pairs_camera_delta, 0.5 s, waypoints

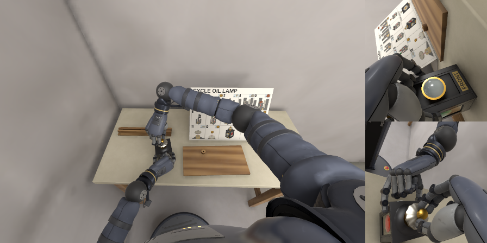R -95 83 637, -1 63 78, -39 72 -58, 15, tips 15 32 124, 24 63 125, 6 62 125, -10 40 65, -22 39 59. L -90 167 682, -17 -39 90, -98 15 -12, 44, tips 14 -8 124, 14 -89 125, 6 -45 63, -10 -43 56, -22 -41 51. Camera 708, 0 -63 -78

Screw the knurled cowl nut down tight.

R: position x=+0 y=+0 z=+0 rotation rx=+0.1 ry=+1.9 rz=+2.1 grip=-15 thumb thumb_x=+1 thumb_y=+9 thumb_z=-2 index index_x=-1 index_y=-3 index_z=-1 middle middle_x=+0 middle_y=-4 middle_z=-1 ring ring_x=+0 ring_y=+0 ring_z=-3 little little_x=+1 little_y=+0 little_z=-3 | L: position x=+0 y=+0 z=+1 rotation rx=-0.1 ry=+0.0 rz=+0.0 grip=-15 thumb thumb_x=+3 thumb_y=-21 thumb_z=-2 index index_x=+2 index_y=+20 index_z=-1 middle middle_x=+0 middle_y=+0 middle_z=+0 ring ring_x=+0 ring_y=+0 ring_z=+0 little little_x=+0 little_y=+0 little_z=+0
